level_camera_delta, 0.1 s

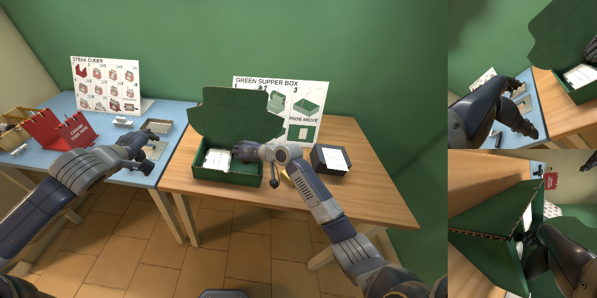R 97 550 513, 6 70 71, -100 0 9, 67, tips 15 6 125, 21 87 126, 4 88 126, -13 89 122, -28 90 109. L -232 408 380, 4 93 37, -8 38 -92, 96, tips 15 13 123, 21 -106 124, 4 -107 125, -12 -107 121, -28 -104 102. Base. Head 0 45. Camera 1459, 0 71 71, 100 0 0

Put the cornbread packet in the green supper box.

R499461493500500500500t500499500i500500500m500500500r500500500l500500500 L500500500t500500500i500500500m500500500r500500500l500500500
